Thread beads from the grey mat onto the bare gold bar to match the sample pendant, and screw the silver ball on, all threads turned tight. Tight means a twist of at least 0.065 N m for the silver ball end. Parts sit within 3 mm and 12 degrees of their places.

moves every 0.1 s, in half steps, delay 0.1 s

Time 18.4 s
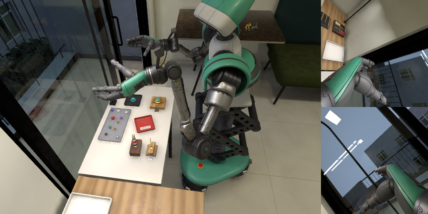C547 R468641493437500422427467560096t515488623i521606624m504606625r487607622l472604602e561703564 L453604389410494543543469585096t515512623i521394624m504394625r487393622l472396602e531678369

hold
B500500504
B500500515
B500500530
B500500545
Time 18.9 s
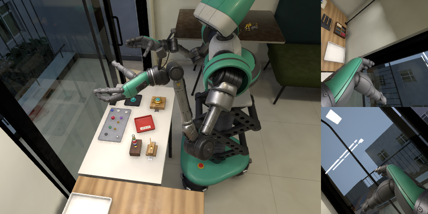C547 R467641488440500420424467556096t515488623i521606624m504606625r487607622l472604602e557703563 L457604384408494539539469587096t515512623i521394624m504394625r487393622l472396602e536678366

B500500556
B500500565
B500500571
B500500573
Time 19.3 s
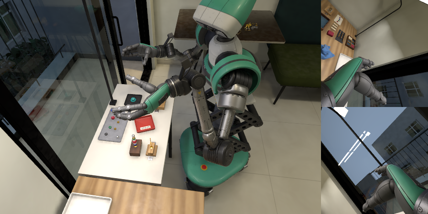C547 R467641465457500410415467541096t515488623i521606624m504606625r487607622l472604602e541703556 L477604361402494521522469592096t515512623i521394624m504394625r487393622l472396602e557678359

B500500571
B500500566
B500500559
B500500548
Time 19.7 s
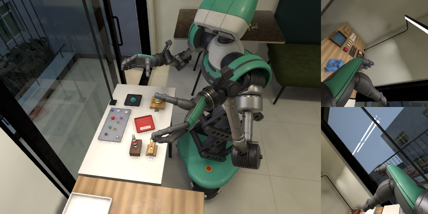C547 R472641442475500403408467523096t515488623i521606624m504606625r487607622l472604602e526703545 L502604341400494502503469595096t515512623i521394624m504394625r487393622l472396602e581678355

B500500534
B500500519
hold
B500500502
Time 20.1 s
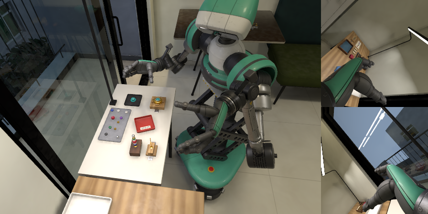C547 R474641434482500402407467517096t515488623i521606624m504606625r487607622l472604602e521703541 L511604335400494495497469595096t515512623i521394624m504394625r487393622l472396602e589678355

B500500502
B500500504
B500500506
B500500507
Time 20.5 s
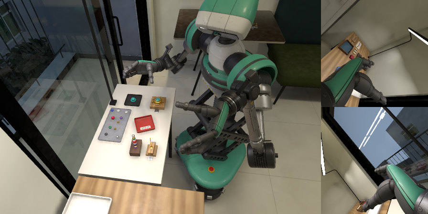C547 R475641433483500401407467516096t515488623i521606624m504606625r487607622l472604602e520703540 L512604335400494494496469595096t515512623i521394624m504394625r487393622l472396602e591678355

B500500508
B500500510
B500500512
B500500513
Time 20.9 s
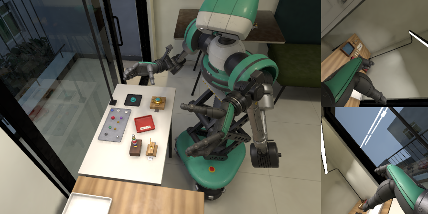C547 R476641429486500401406467513096t515488623i521606624m504606625r487607622l472604602e518703538 L517604333401494491493469595096t515512623i521394624m504394625r487393622l472396602e594678355

B500500513
B500500514
B500500515
B500500516
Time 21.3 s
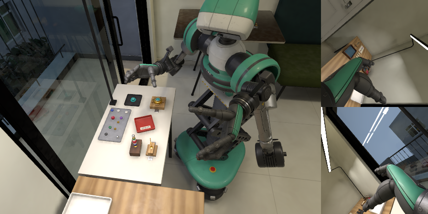C547 R478641425490500400406467509096t515488623i521606624m504606625r487607622l472604602e516703535 L523604330401494486489469594096t515512623i521394624m504394625r487393622l472396602e599678356

B500500517
B500500518
B500500518
B500500517
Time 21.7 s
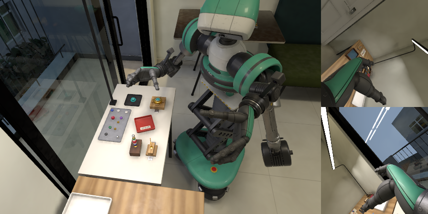C547 R481641419495500400406467504096t515488623i521606624m504606625r487607622l472604602e513703531 L530604326402494481484469594096t515512623i521394624m504394625r487393622l472396602e605678357

B500500517
B500500518
B500500518
B500500517
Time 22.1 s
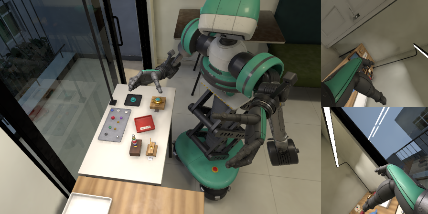C547 R483641414500500400405467500096t515488623i521606624m504606625r487607622l472604602e511703528 L537604324403494477480469593096t515512623i521394624m504394625r487393622l472396602e610678358

B500500517
B500500516
B500500515
B500500514
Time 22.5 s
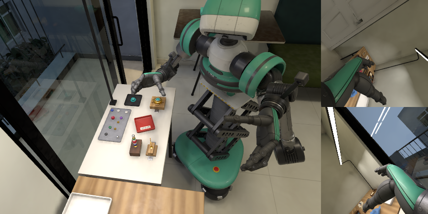C547 R487641409506500400406467495096t515488623i521606624m504606625r487607622l472604602e507703524 L546604322404494471475469592096t515512623i521394624m504394625r487393622l472396602e617678359

B500500514
B500500513
B500500512
B500500510
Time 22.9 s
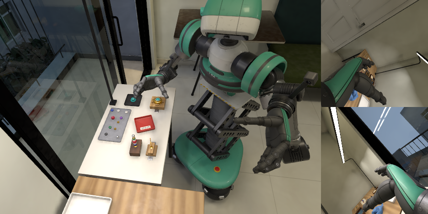C547 R490641405510500400406467491096t515488623i521606624m504606625r487607622l472604602e506703520 L552604320406494468471469590096t515512623i521394624m504394625r487393622l472396602e622678360

B500500508
B500500507
B500500506
B500500505
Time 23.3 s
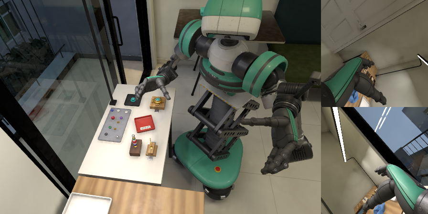C547 R491641402512500401406467489096t515488623i521606624m504606625r487607622l472604602e505703519 L555604319406494466469469590096t515512623i521394624m504394625r487393622l472396602e624678361

hold
hold
hold
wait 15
R500496500e507502497 L501496502
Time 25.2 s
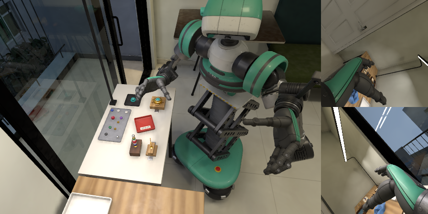C547 R491641402512500401406467489096t515488623i521606624m504606625r487607622l472604602e504703518 L556604319406494465469469590096t515512623i521394624m504394625r487393622l472396602e625678361

R501486502e531506487 L503486501e479498502
R502472504e555502480 L504470503e461490506
R502456504498500501500e560486477 L504456503499500503500e458476509
R501448502e556474473 L504448503e461464510
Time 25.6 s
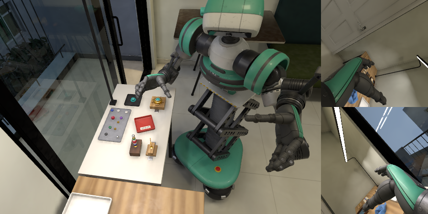C547 R492635402512499401406467488096t515488623i521606624m504606625r487607622l472604602e513702514 L556598320406493465469469590096t515512623i521394624m504394625r487393622l472396602e618675362

R501448502e548470475 L503448501e462460509
R500456500e539466483 L500454500e469462510
R499458498e533464486 L497458499e473464513
R499460498e530462488 L497460499e476464514
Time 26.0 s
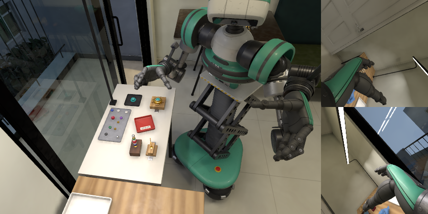C547 R492625402512499401406467489096t515488623i521606624m504606625r487607622l472604602e522695510 L557587320406493465469469590096t515512623i521394624m504394625r487393622l472396602e611666364

R500460500e529462491 L500460500e477464513
R499462503e530462492 L500462500e478466515
R498462501e529462491 L500462500e477464516
R499462498e530462488 L499460498e472462516
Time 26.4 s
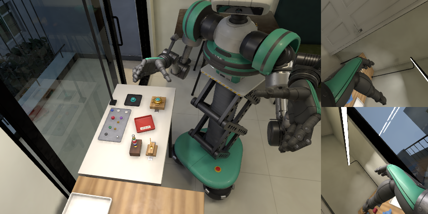C547 R492616402512499401406467489096t515488623i521606624m504606625r487607622l472604602e528687508 L557579320406493465469469590096t515512623i521394624m504394625r487393622l472396602e606659367

R499462498e531460485 L497460499e468462518
R498466501e534460488 L497466499e466466521
R498476501502500499500e538462495 L499476498e467474529
Re532478493 L499490498e467486525
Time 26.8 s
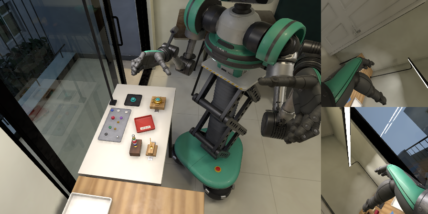C547 R491609402513499401406467488096t515488623i521606624m504606625r487607622l472604602e535679506 L556571319406493466469469590096t515512623i521394624m504394625r487393622l472396602e599651372

R500498500 Le477496513
R499504498
hold
hold
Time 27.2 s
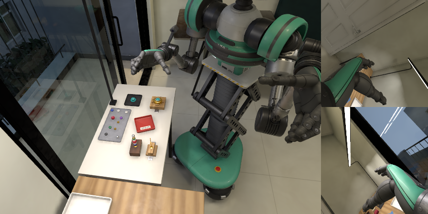C547 R491609402512500401406467488096t515488623i521606624m504606625r487607622l472604602e537678505 L556572319406493465469469590096t515512623i521394624m504394625r487393622l472396602e597652374

hold
Ri499500500m500496500
Ri497500500m500476497r500484501l500495502
Ri496500500m501450480r500456492l502471507
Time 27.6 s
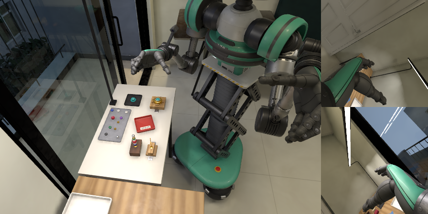C547 R491609402512500401406467488096t515488623i520606624m504598625r487603622l472603603e537678505 L556571319406493465469469590096t515512623i521394624m504394625r487393622l472396602e597651374

Ri495500500m502445456r502438465l506442491 L500498500501500497500
Rm502466457r503453448l507442463
Rm501488474r502479458l505468455 L500498500500500500500
Rl501493467
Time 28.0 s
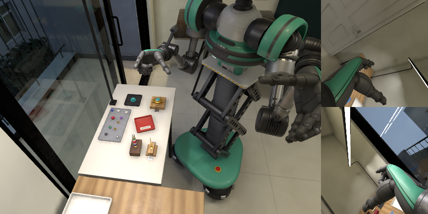C547 R491609402512500401406467488072t515488623i515605624m506544579r490540574l479538573e537678505 L556571319406494465469469590096t515512623i521394624m504394625r487393622l472396602e597651373

Rm500499495l500500490
Rr500500498l501500498
Rr500500498l501500498
Rl500501497
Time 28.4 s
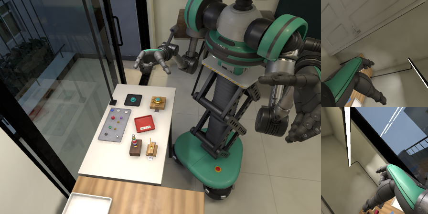C547 R491609402512500401406467488072t515488623i515605624m506544575r490539569l479538562e537678505 L556571319406494465469469590096t515512623i521394624m504394625r487393622l472396602e597651373

Rr500500498l500500498
Rr500501499l500500499
Rr500501499
Rr500501499
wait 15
R493508503504500500500t500502501i500492502e483500515
R485522510509500500500t500507502i500487502e458496538
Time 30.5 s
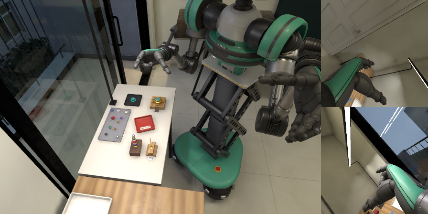C547 R491609402512500401406467488072t515488623i515605624m506543575r490540566l479539560e537678505 L556571319406494465469469590096t515512623i521394624m504394625r487393622l472396602e597651373

R470542517514498502500t500512501i500484497e442490564
R459558525521498501500t500513501i500488494e440486574
R450570529526498503500i500490487e444480578 L499500503
R448578530530496501500i501489486
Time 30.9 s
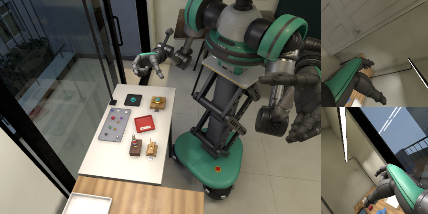C547 R484620406513513402407468483048t515501626i515586621m506543575r490540566l479539560e524675521 L556571319406494465469469590096t515512623i521394624m504394625r487393622l472396602e597651373

R446578531530496503500t500501497i501490489
R446580531530496503500t500505492i501490495
R446582531530496503500t500510485i501491499
R445582529531496500500t501511484i501495500
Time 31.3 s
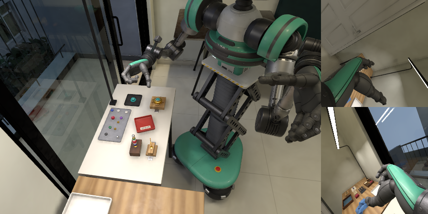C547 R474636412515532406408471475038t516505623i516574608m506543575r490540566l479539560e516669533 L556571319406494465469469590096t515512623i521394624m504394625r487393622l472396602e597651373

R445580529530498501500t501510489i501495500
R445580529530498503500t501510495
R445582529530496503500t501510499i500497500
R445582529532496502500t500505500
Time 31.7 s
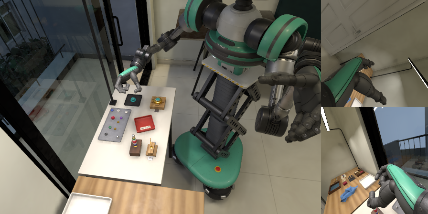C547 R462654419517552416409476467021t516519607i518567608m506543574r490540566l479539560e508660543 L556571319406494465469469590096t515512623i521394624m504394625r487393622l472396602e597651373

R445580529530496503500t500499499i500497499m500500498r500500498l500501498e466460512
R445580529530496503500t500501500i500499500m500501500r500500499l500501500e469466504
R446582526530498503500t501503500m500500501r500500501l500500501e474476493
R446584526530498503500i500501500m500500501r500500501e479486484
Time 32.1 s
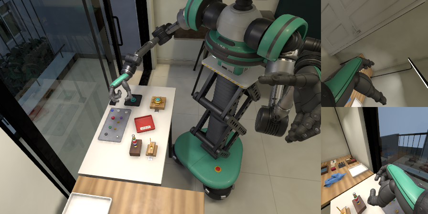C547 R449675427518571432410484459015t517524607i518564608m506544574r490540565l479539559e499651545 L556571319406494465469469590096t515512623i521394624m504394625r487393622l472396602e597651373

R446582526530496503500t500501499i500499499e480492476
R447582528531496500500t500501499i500498499m500500498r500500498l501500498
R447580528530498501500i500499500m500501500r500500499l501500500
R448578525529498504500t500502500i500498500m500500498r500500498l500500499 L500498500
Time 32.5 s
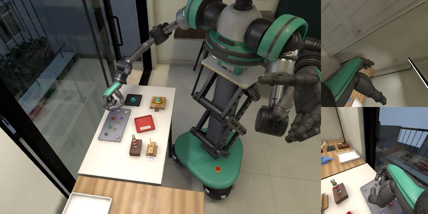C547 R437694434519585451412493454011t517527606i518564607m506543573r490540565l479539559e495650539 L556571319406494465469469590096t515512623i521394624m504394625r487393622l472396602e597651373

R459566520524498504500i500501500m500500501r500500501l500500501
R469550515519498502500i500501500
R480530510512500501500
R491514504507500501500
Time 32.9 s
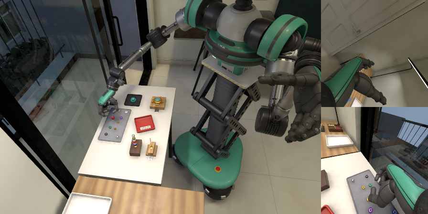C547 R428707439519592465412499452010t517529606i518565607m506543574r490540566l479539560e493651532 L556571319406494465469469590096t515512623i521394624m504394625r487393622l472396602e597651373

R495506503
hold
hold
hold
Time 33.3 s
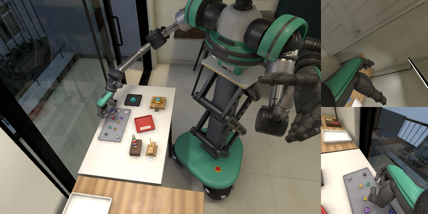C547 R427709439518593467412500452010t517529606i518565607m506543574r490540566l479539560e493651532 L556571319406494465469469590096t515512623i521394624m504394625r487393622l472396602e597651373

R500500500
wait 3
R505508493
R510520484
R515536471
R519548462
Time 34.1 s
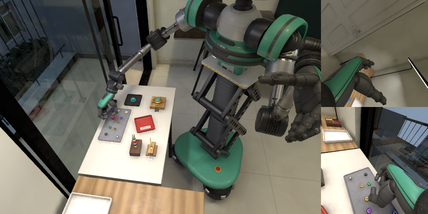C547 R429712437518593467412500452010t517529606i518565607m506543574r490540566l479539560e494653528 L556571319406494465469469590096t515512623i521394624m504394625r487393622l472396602e597651373

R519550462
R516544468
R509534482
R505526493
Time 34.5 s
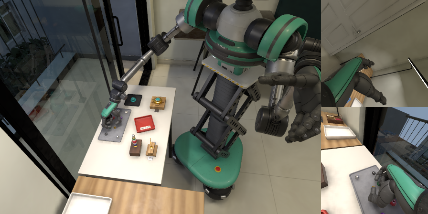C547 R432722430518593467413500451010t517529606i518565607m506543574r490540566l479539560e496656521 L556571319406494465469469590096t515512623i521394624m504394625r487393622l472396602e597651373

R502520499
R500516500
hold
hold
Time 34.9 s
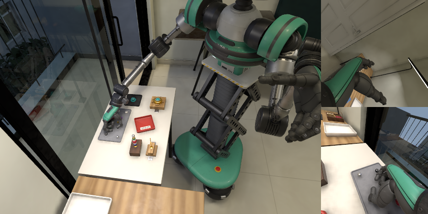C547 R432725429518593467412500452010t518529606i518565607m506543574r490540566l479539560e496657520 L556571319406494465469469590096t515512623i521394624m504394625r487393622l472396602e597651373

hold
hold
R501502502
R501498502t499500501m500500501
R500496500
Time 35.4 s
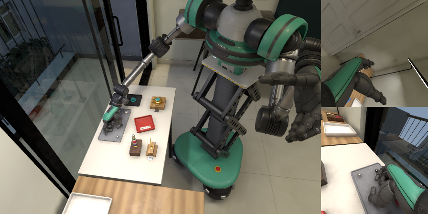C547 R433725429518593467412500452010t518529606i518565607m506543574r490540566l479539560e496657520 L556571319406494465469469590096t515512623i521394624m504394625r487393622l472396602e597651373

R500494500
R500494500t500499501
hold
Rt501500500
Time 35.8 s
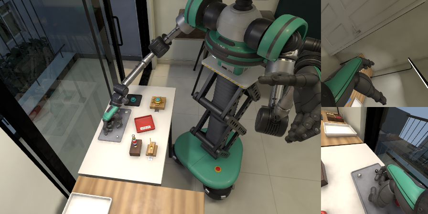C547 R433725429518593467412500452010t517528607i518565607m506543575r490540566l479539560e496657520 L556571319406494465469469590096t515512623i521394624m504394625r487393622l472396602e597651373

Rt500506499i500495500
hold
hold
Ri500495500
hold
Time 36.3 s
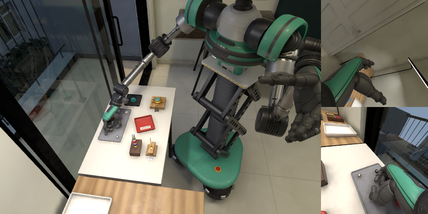C547 R433725429518593467412500452002t517534606i518560608m506543575r490540566l479539560e496657520 L556571319406494465469469590096t515512623i521394624m504394625r487393622l472396602e597651373

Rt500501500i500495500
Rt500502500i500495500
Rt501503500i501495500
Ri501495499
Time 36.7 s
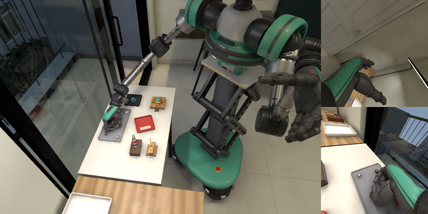C547 R433725429518593467412500452000t517536606i519555608m506543575r490540566l479539560e496657520 L556571319406494465469469590096t515512623i521394624m504394625r487393622l472396602e597651373

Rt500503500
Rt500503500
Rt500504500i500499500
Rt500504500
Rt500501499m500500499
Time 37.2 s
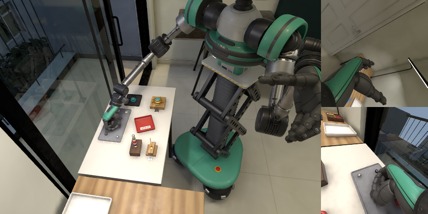C547 R433725429518593467412500452000t517540607i519552608m506543575r490540566l479539560e496657520 L556571319406494465469469590096t515512623i521394624m504394625r487393622l472396602e597651373

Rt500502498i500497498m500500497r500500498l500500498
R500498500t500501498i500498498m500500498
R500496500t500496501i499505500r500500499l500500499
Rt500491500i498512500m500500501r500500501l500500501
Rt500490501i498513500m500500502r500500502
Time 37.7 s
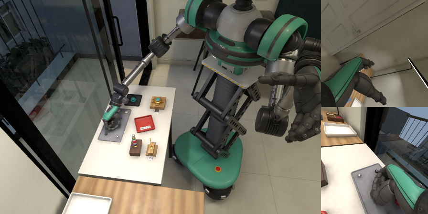C547 R432724429518593467412500452000t517538607i519554608m506543573r490540564l478539558e496657520 L556571319406494465469469590096t515512623i521394624m504394625r487393622l472396602e597651373

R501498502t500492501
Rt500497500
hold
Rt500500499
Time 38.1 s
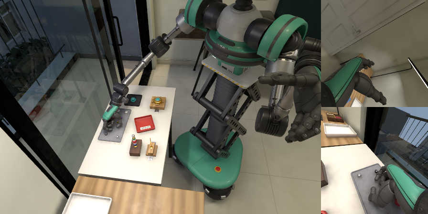C547 R433724429518593467412500452010t517529607i517565608m506543574r490540566l478539559e496657521 L556571319406494465469469590096t515512623i521394624m504394625r487393622l472396602e597651373

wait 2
R500490500
R499480503
R492472515
R488468526
